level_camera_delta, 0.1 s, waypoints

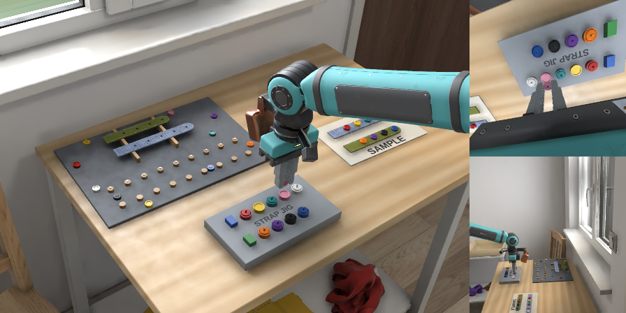R 140 850 951, 0 100 0, -83 0 -55, 15. Base. Camera 923, 3 64 77, 100 -4 0

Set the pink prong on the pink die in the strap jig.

R504506499500496500485 B500500500
